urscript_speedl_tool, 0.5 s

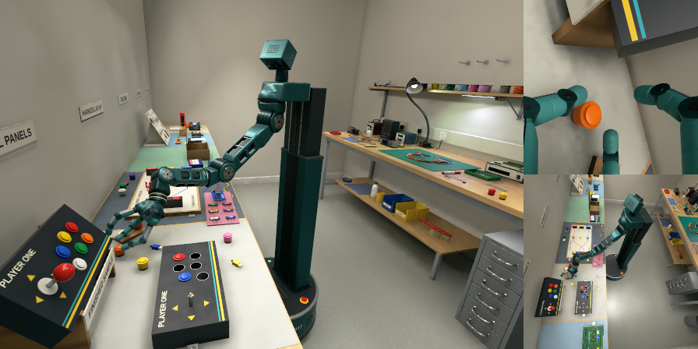R -435 491 750, -65 51 -56, -76 -43 49, 57, tips 0 -36 152, 32 18 152, -33 19 152. Base. Camera 553, 1 33 94, 100 -4 0

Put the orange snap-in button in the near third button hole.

speedl(in_tool([-0.029, -0.010, 0.026, 0.00, 0.00, 0.00]), a=5)
rq_move(199)
set_thumb([0.000, 0.014, 0.000])
set_index([-0.010, -0.007, -0.001])
set_middle([0.011, -0.007, 0.000])
set_base([0.000, 0.000, 0.000])
